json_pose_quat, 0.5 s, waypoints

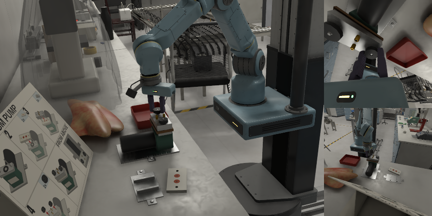R 546 268 122, -1 0 -100, 74 -67 -1, 28. Camera 754 1292 570, -21 -89 -40, -96 26 -8
{"arm": {"position": [0.546, 0.268, 0.122], "rotation": [0.003, -0.914, -0.405, 0.003], "gripper": 0.028}}

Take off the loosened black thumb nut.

{"arm": {"position": [0.548, 0.283, 0.124], "rotation": [0.004, -0.553, -0.833, 0.000], "gripper": 0.000}}
